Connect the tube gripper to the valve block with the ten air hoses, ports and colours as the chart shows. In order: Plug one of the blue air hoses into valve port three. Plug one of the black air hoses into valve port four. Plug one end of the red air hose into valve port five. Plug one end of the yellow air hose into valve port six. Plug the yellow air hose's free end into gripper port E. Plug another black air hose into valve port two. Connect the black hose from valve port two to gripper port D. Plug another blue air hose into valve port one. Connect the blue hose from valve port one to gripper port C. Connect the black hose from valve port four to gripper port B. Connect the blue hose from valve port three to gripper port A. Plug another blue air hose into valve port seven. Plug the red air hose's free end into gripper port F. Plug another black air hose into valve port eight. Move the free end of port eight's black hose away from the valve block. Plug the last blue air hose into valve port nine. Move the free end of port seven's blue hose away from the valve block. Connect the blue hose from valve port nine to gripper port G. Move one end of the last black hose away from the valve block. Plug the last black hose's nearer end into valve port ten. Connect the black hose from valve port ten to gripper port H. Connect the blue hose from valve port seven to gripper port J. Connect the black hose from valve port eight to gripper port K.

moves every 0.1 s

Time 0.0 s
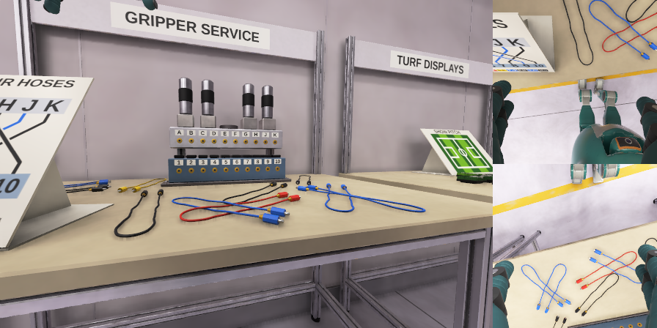C503 R535447288500600501400500496126t500425646i512574647m488574647e601419269 L449447313500600500600500504126t500575645i512426647m488426647e402420263 E498503

hold
R500497499e499502505 L500497499e499502503
R500490498501500500500e498503513 L500489498501500500500e498502508
R500482498e496498515 L500480498e499495508
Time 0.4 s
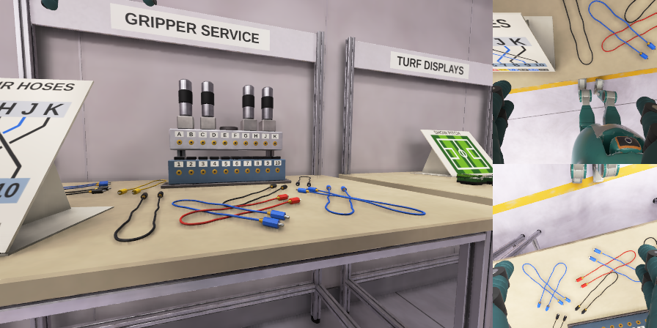C503 R535446287500600502400500496126t500425646i512574647m488574647e600423271 L449446312501600501600499504126t500575645i512426647m488426647e401423264 E498503

R500475498501500500500e495489510 L500474498501500500500e502484502
R500471498e495481502 L500470498501500500500e505477498
R500474498e497478496 L500473498501500500500e504477496
R500477498501500500500e499478493 L501477498e504478495
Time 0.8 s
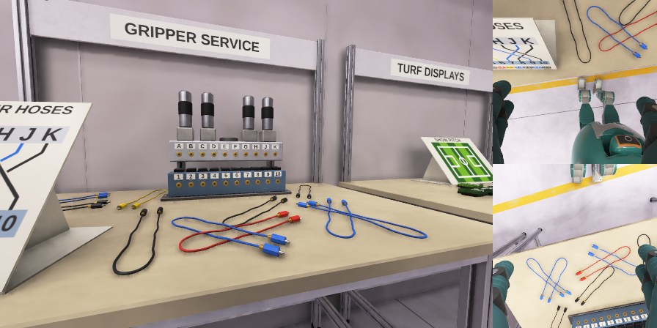C503 R535446284500600503400500496126t500425646i512574647m488574647e598427271 L449445310501600502600499504126t500575645i512426647m488426647e403426263 E498503

R500480499e499479493 L500479499e504479495
R500481499e499480493 L500480500e504480494
R500481500e498480491 L500481500e505480494
R500483501e498482491 L500484501e506481494
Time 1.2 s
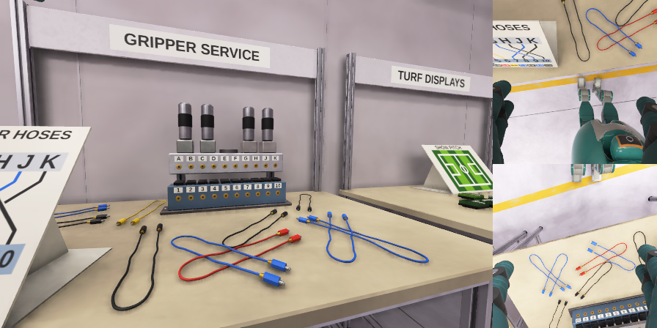C503 R535448283500600503400500496126t500425646i512574647m488574647e598429266 L449448308501600502600499504126t500575645i512426647m488426647e405428259 E498503

R500488503499500500500e498483489 L500489503e507482493
R500495506498500500500e499486489 L500496505499500500500e508486493
R500503507 L499505506498500501500
R500503504499500500500 L499505505
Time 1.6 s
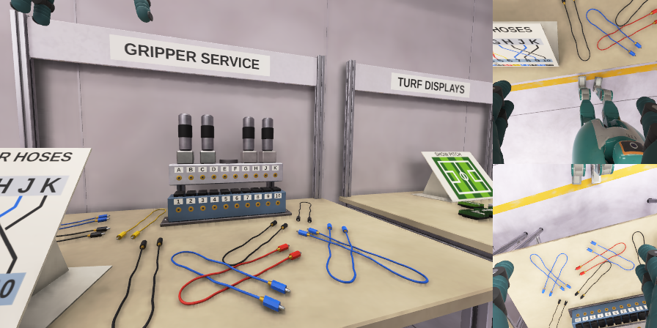C503 R535455285500600501400500496126t500425646i512574647m488574647e597432262 L449456310500600500600500504126t500575645i512426647m488426647e408431256 E499503

L500504503499500500500
hold
hold
E504502
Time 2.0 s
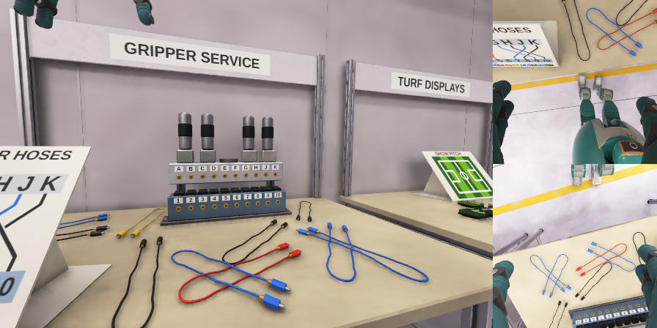C503 R535455284500600501400500496126t500425646i512574647m488574647e597432263 L449455310500600499600500504126t500575645i512426647m488426647e408431257 E499503

E523511
R500500501 E553527
E587544
E611556
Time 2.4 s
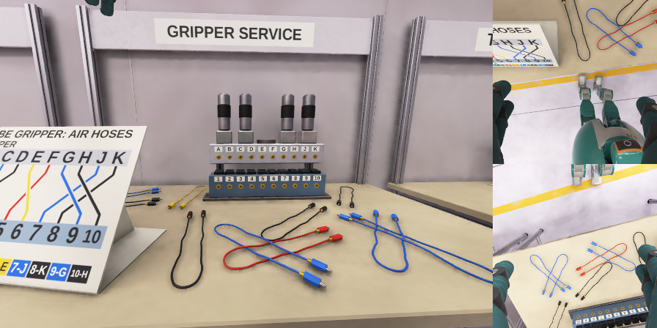C510 R549452274500600501402500521126t500425646i512574647m488574647e604429237 L472452319500600499598500479126t500575645i512426647m488426647e419428278 E513511

E622561
E614557
E590545
E555528
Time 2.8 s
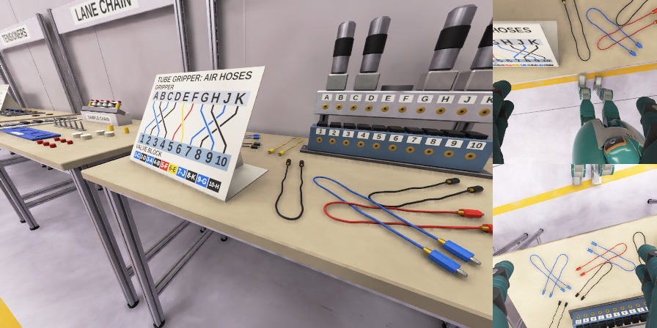C524 R566445247500600501422500563126t500425646i512574647m488574647e599423189 L519445322500600499578500437126t500575645i512426647m488426647e453422310 E540524

hold
hold
hold
L499500500
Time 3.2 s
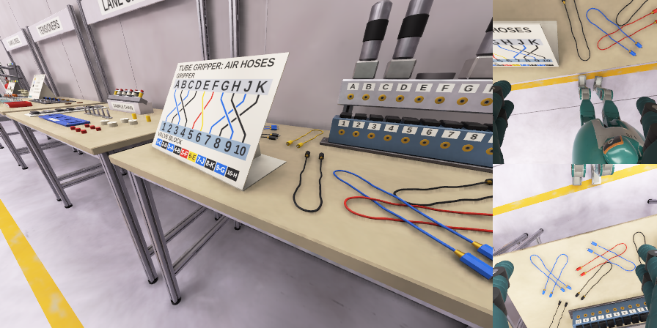C526 R568444243500600501426500567126t500425646i512574647m488574647e597422184 L524444321500600499574500433126t500575645i512426647m488426647e458421312 E543526

hold
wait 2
L501500499
L502501498499501499500
L504502496497502497500
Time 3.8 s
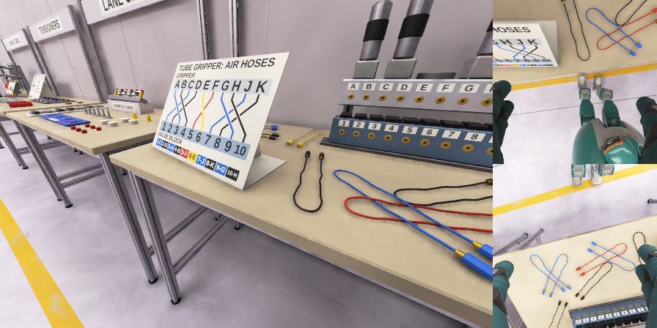C526 R568444243500600501426500567126t500425646i512574647m488574647e597422184 L525445321500600499574499432126t500575645i512426647m488426647e458421312 E543526

L506504494495502496500
L508505491494503495500
L510505489492504493500e496503503
L512505486491505491500e493503503
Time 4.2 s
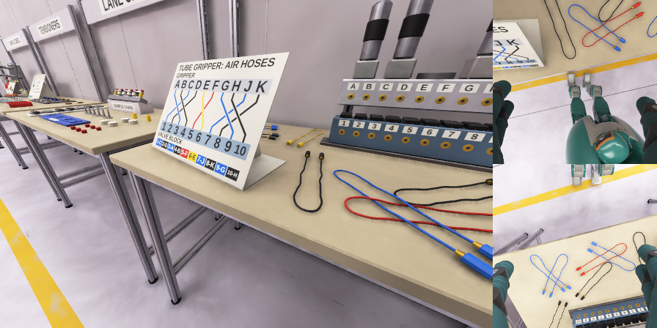C526 R568444243500600501426500567126t500425646i512574647m488574647e597422184 L528447317508599489570487430126t500575645i512426647m488426647e457423314 E543526

L514505483489505490500e494507505
L515504481487505489500e495508506
L515502479485505488500e493509507
L516498476484505487500e492511507
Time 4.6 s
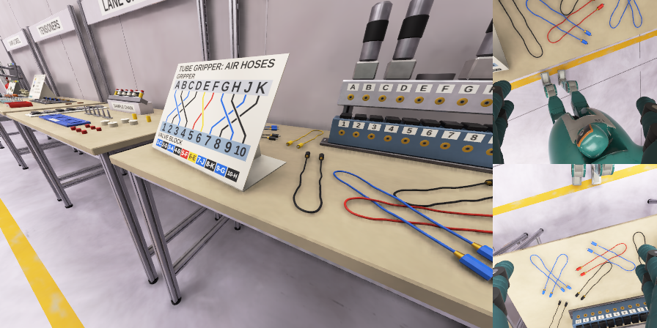C526 R568445243500600501426500567126t500425646i512574647m488574647e597422184 L535448308523593470560462430126t500575645i512426647m488426647e454426316 E543526

L516495474482504485500e493511508
L515489474480503484500e489511507
L515487475478501484500e489513508
L514481476477499484500e488514508
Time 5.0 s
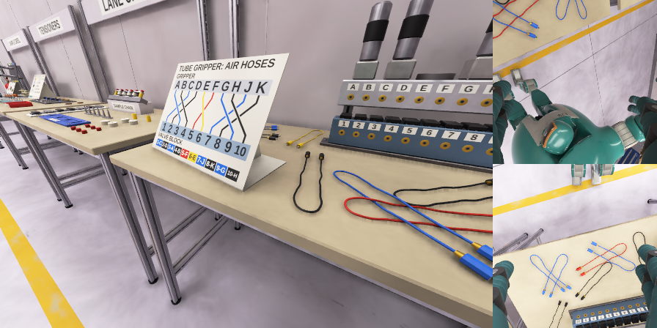C526 R568445243500600501426500567126t500425646i512574647m488574647e597422184 L543444296540573444545431443126t500575645i512426647m488426647e450431319 E543526

L513476479475498483500e487515508
L512470484474496483500e486512506
L511467490473493485500e486513506
L509465497471491486500e485514506
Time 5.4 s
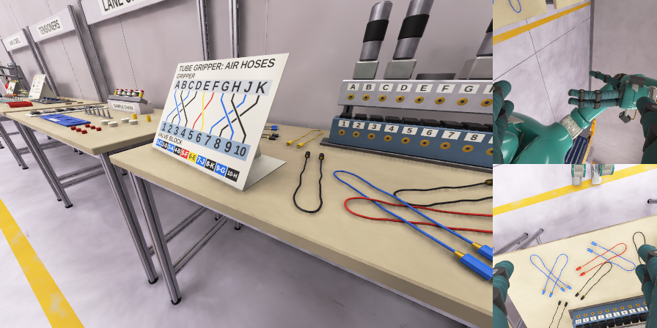C526 R568445243500600501426500567126t500425646i512574647m488574647e597422184 L549430289558535427527406477126t500575645i512426647m488426647e445437322 E543526

L508464506470489487500e484516506
L507464516469486489500e483516505
L507470526468484492500e482515504
L506476534468482494500e481514503
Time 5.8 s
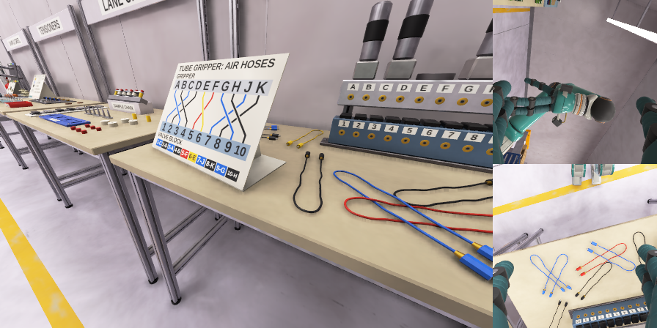C526 R568445243500600501426500567126t500425646i512574647m488574647e597422184 L552413295575490435511404526126t500575645i512426647m488426647e437443324 E543526

L505485542468481498500e481515502
L504495544468482502500e482513501
L504506539466485506500e486512501
L506518527465492510500e491512502
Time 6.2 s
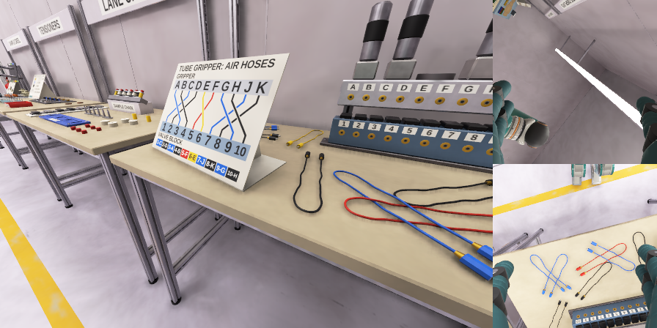C526 R568445243500600501426500567126t500425646i512574647m488574647e597422184 L555411315589468468500429571126t500575645i512426647m488426647e430449325 E543526

L507521514466498511500e495509501
L509527507465501512500e499509502
L508531504465502513500e499508502
L507536509466500515500e496507501
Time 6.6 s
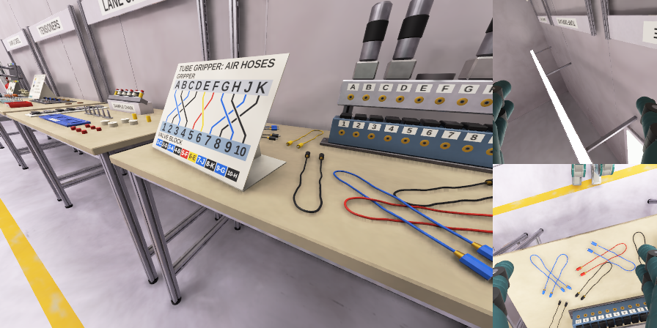C526 R568445243500600500426500567126t500425646i512574647m488574647e597422184 L558422320595472484509476597126t500575645i512426647m488426647e429452326 E543526

L501534518469495517500e492506501
L494536526473492520500e488506498
L488542527475491523500e486506498
L483543520477493525500e486504497
